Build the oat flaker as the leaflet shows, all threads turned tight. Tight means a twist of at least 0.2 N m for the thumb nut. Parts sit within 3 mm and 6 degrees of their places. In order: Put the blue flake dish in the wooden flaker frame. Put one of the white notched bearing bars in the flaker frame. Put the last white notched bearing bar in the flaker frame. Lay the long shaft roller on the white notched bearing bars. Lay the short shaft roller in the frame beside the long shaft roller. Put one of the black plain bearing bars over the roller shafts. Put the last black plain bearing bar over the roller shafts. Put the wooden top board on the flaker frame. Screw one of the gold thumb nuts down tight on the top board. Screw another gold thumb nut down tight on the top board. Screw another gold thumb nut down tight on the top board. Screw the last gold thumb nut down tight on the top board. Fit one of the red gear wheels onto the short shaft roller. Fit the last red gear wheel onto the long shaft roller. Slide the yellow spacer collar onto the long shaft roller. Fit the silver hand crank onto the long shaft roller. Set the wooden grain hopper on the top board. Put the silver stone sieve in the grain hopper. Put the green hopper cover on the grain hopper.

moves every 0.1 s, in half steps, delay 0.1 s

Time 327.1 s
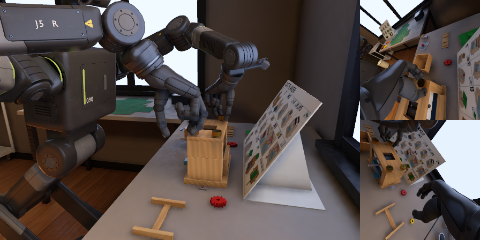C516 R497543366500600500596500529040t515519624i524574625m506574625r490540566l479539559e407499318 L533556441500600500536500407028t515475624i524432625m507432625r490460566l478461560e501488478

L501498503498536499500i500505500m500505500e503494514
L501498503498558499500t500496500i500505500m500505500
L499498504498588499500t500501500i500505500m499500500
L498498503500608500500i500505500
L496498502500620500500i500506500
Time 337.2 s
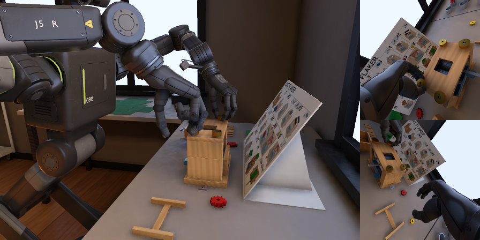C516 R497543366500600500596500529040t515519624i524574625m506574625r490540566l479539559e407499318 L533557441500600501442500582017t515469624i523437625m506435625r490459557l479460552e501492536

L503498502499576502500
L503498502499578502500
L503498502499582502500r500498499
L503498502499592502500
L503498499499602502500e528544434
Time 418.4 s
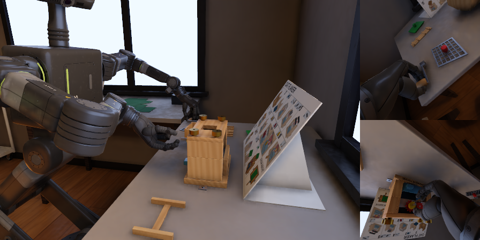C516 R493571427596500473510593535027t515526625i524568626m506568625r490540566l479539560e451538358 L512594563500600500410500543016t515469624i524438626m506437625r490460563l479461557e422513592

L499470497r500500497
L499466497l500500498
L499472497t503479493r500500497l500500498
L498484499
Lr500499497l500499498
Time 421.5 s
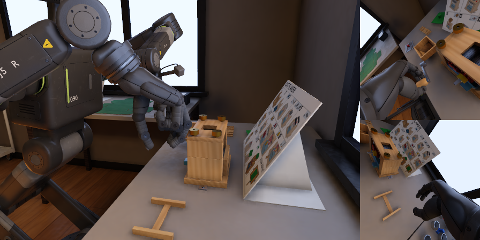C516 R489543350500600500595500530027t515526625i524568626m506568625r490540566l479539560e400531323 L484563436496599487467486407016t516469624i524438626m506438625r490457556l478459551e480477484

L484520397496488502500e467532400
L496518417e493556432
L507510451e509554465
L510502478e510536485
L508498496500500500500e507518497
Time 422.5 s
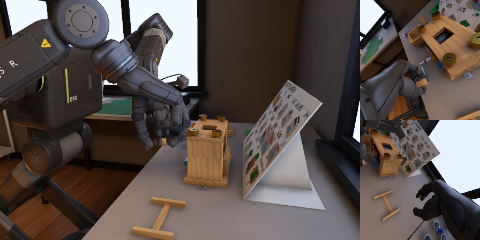C516 R489543350500600500595500530027t515526625i524568626m506568625r490540566l479539560e400531323 L483567414496599485475485404016t516469624i524438626m506438625r490457556l478459551e478487469

hold
R499496504 L498498506
R498496506 L499498509
hold
hold
hold
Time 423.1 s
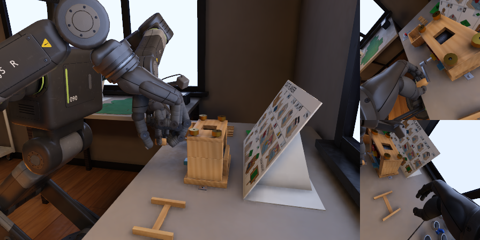C516 R489543350500600500595500530027t515526625i524568626m506568625r490540566l479539560e400531323 L483567415496599485475485404016t516469624i524438626m506438625r490457556l478459551e478487469

L501498498502498497500
L505498496505498496500e499518484
L509498497504498498500e504522491
L511498498501498498500e507524493
L513498499e507518497
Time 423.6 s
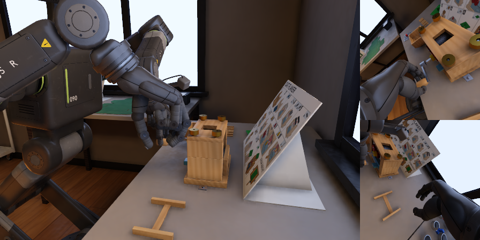C516 R489543350500600500596500530027t515526625i524568626m506568625r490540566l479539560e400531323 L485567414498599488476488404016t516469624i524438626m506438625r490457556l478459551e479490468

L511498498e506520495
L514498497e505518493
L514500497e505518496
L516496499e504520498
L512496501t502479493i498514495e506516499
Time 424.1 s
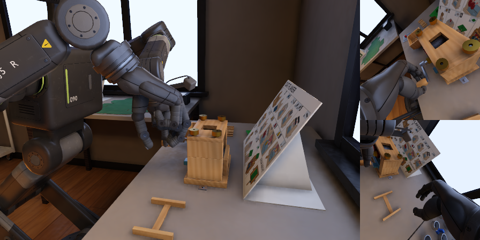C516 R489543350500600500595500530027t515526625i524568626m506568625r490540566l479539560e400531323 L489567413498599488476488404016t516469624i524438626m506438625r490457556l478459551e481495468

L506498502e504514498
Le499504494
hold
hold
hold
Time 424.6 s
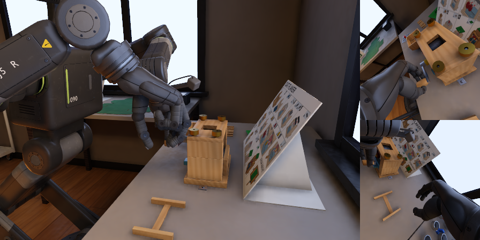C516 R489543350500600500595500530027t515526625i524568626m506568625r490540566l479539560e400531323 L490567413498599488476488404016t516469624i525439626m506438625r490457556l478459551e481496468

L498498503500500500500t501489497i498507498m500505498
Lt499500500i500501500m500501500
Lt500501500i500499500m500499500
L499496502t500501500i500498500m500498500
Lt500501500i500498500m500498500
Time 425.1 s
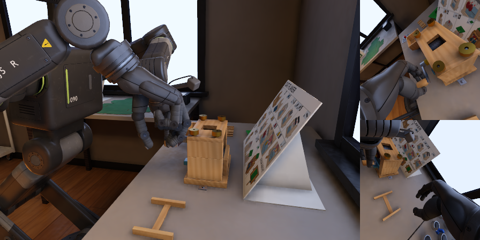C516 R489543350500600500595500530027t515526625i524568626m506568625r490540566l479539560e400531323 L490567413498599488476488404020t515472625i525437626m507436625r490457556l478459551e481496468

Lt500502500i500497500m500497500
Lt500508500i500491500m500492500r500500503l500500502
Lt500507500i499492499r500501504l500501503
Lr500502507l501502506
Ll500501503
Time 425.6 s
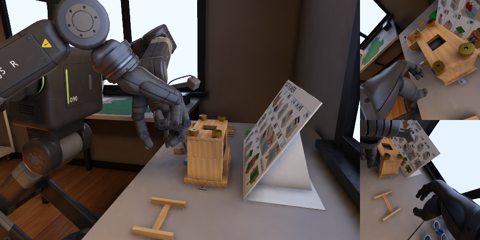C516 R489543350500600500595500530027t515526625i524568626m506568625r490540566l479539560e400531323 L490567412498599488476488404035t515479625i524428625m507428625r490459560l478460554e481496468

Lr500499503
Lr500500502l500500502
L499490502r500500502e502506501
L499476502e503506502
L498466503l500500502e507510507
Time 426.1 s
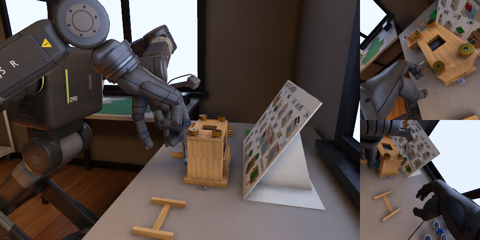C516 R489543350500600500595500530027t515526625i524568626m506568625r490540566l479539560e400531323 L490565412498599488476488404036t515479625i524428625m507428625r490459565l478460558e482496469

L498464503r500501501e507512505
L498470503l501500501e504510501
hold
L499496502l501501501
hold
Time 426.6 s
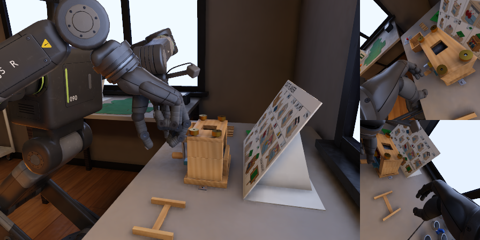C516 R489543350500600500595500530027t515526625i524568626m506568625r490540566l479539560e400531323 L490560413498599488476488404036t515479625i524428625m507428625r490460566l479461559e483498470

hold
L494500515504500498500
L491502530511500495500
Re498500499 L491518548517502493500e490466500
L495538560520502492500e479450495
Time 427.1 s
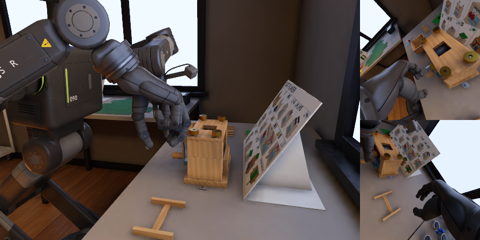C516 R489543350500600500595500530027t515526625i524568626m506568625r490540566l479539560e400531323 L489561418501600495475495403036t515479625i524428625m507428625r490460566l479461560e483495471

L509558557520500492500e483476486
L521570544516500494500e499518484
L523572526509500497500e507544486
L520564514505500496500e510548492
L511548505501500498500e507542490
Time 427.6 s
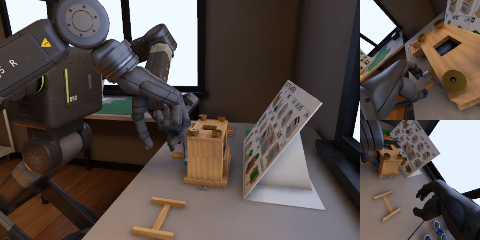C516 R489543350500600500595500530027t515526625i524568626m506568625r490540566l479539560e400530323 L494578427506600507475508403036t515479625i524428625m507428625r490460566l479461560e482498469

L504536505e502528490
L501522506e498512492
L499514504e497506493
L499506502
hold
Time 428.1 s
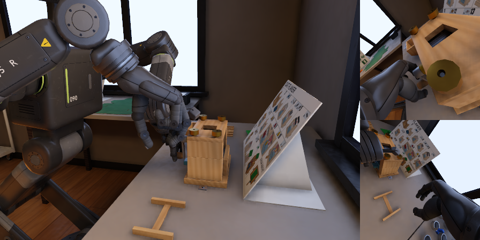C516 R488543350500600500595500530027t515526625i524568626m506568625r490540566l479539560e400530323 L495585428506600507475508404036t515479625i524428625m507428625r490460566l479461560e482502467

hold
hold
Lt500494500i500505500m500505500
hold
Lt500494500i500505500m500505500
Lt500495500i500505500m500505500
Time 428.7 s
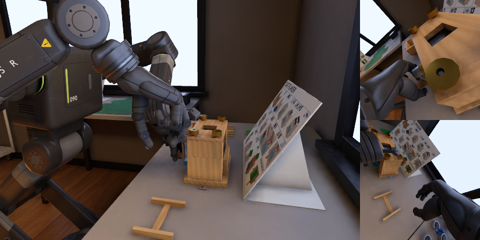C516 R489543350500600500595500530027t515526625i524568626m506568625r490540566l479539560e400530323 L494585428506600507475508404026t515474625i524432625m507432625r490460566l479461560e482502467

Lt500495500i500505500m500505500
Lt500495500i500505500m500505500
Lt500498500i500505500m500505500
Lt500496499i499501500m500501499
Lt500492497i499502499m499503498r500500498l500499498
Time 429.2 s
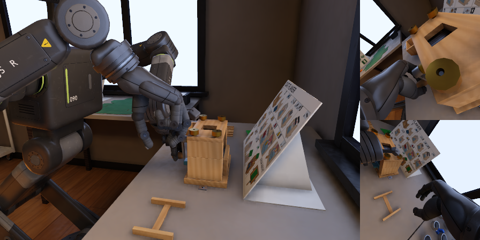C516 R489543350500600500595500530027t515526625i524568626m506568625r490540566l479539560e400530323 L494585428506600507475508404019t515471625i524437626m507437626r490460566l479461560e482502467

Lt501487496i499504498m499504498r500500497l500500497
L499498502497500501500i499505498m499505498l501500497
L497498501492500502500i499506498m500506498r500500497l501500497e498484503
L497496498485500504500r500500497e497472505
L495496497482500505500l500500498e498468513
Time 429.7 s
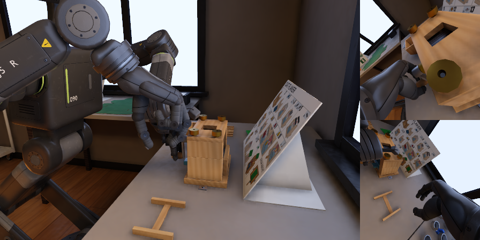C516 R489543350500600500595500530027t515526625i524568626m506568625r490540566l479539560e400531323 L494585427505600501475502403017t515469624i523437625m506437625r490460562l479461556e482499468

L497496498482500505500r500500497l500500498e501474516
L497496498482500505500e503476517
Lr500499497l500499498
L499496502500500500500
L499498504509500497500
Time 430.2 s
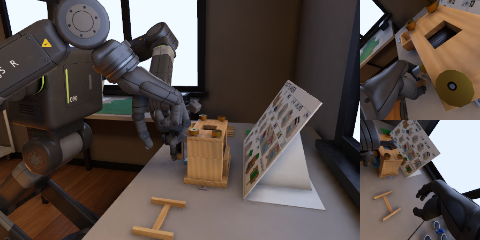C516 R489543350500600500595500530027t515526625i524568626m506568625r490540566l479539560e400531323 L494585426502600491475492404017t515469624i523437625m506437625r490460558l479460553e482494471

L498498506515500496500r500499498l500499498e495520482
L498498506512500496500
hold
L499498504r499498499l500499499
hold
